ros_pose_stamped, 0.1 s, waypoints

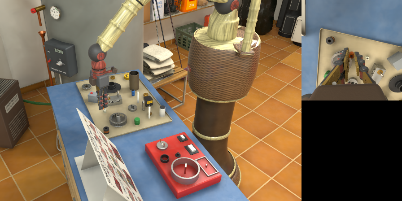R 715 265 117, 0 0 -100, 51 -86 0, 13. Base. Camera 685 1513 997, -14 -81 -57, -99 15 2
pose: {position: {x: 0.7152, y: 0.2651, z: 0.1167}, orientation: {x: 0.965, y: 0.262, z: 0.002, w: 0.000}}
gripper: {position: 0.0131}
base: {forward: 0.0000, left: 0.0000, turn_left: 0.000}

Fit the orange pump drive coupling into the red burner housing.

pose: {position: {x: 0.6577, y: 0.3226, z: 0.1268}, orientation: {x: 0.966, y: 0.257, z: 0.002, w: 0.001}}
gripper: {position: 0.0071}
base: {forward: 0.0007, left: 0.0003, turn_left: 0.000}
